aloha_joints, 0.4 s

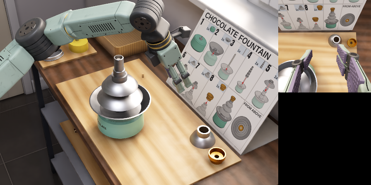R joints -7 115 75 69 90 98 -51, 789 -316 1092, 39 -9 -92, -23 -97 0, 57. Torso joints 590. Base. Camera 95 -932 1767, 52 58 -62, 74 -67 0
[-0.120, 2.014, 1.304, 1.211, 1.565, 1.708, -0.898, 0.47, 0.590, 0.000, 0.000, 0.000]

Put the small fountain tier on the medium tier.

[0.087, 1.995, 1.461, 1.010, 1.656, 1.725, -1.146, 0.47, 0.590, 0.000, 0.000, 0.000]
